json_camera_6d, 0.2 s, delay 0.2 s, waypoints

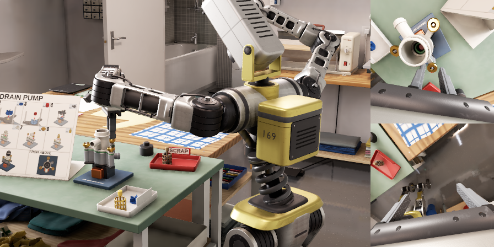R 257 -228 2060, 0 96 27, 74 -18 65, 110. L -256 35 1889, -3 97 23, -32 -23 92, 31. Base. Camera 704, 0 -96 -27
{"right": {"position": [0.257, -0.228, 2.060], "rotation": [-0.675, -0.204, 0.709, 0.737, -0.183, 0.650], "gripper": 0.110}, "left": {"position": [-0.256, 0.035, 1.889], "rotation": [-0.947, 0.048, -0.318, -0.320, -0.230, 0.919], "gripper": 0.031}, "base": [0.000, 0.000, 0.000]}

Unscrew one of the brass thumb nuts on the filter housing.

{"right": {"position": [0.257, -0.228, 2.060], "rotation": [-0.675, -0.204, 0.709, 0.737, -0.183, 0.650], "gripper": 0.110}, "left": {"position": [-0.255, 0.036, 1.890], "rotation": [-0.814, -0.153, 0.561, 0.581, -0.176, 0.794], "gripper": 0.031}, "base": [0.000, 0.000, 0.000]}
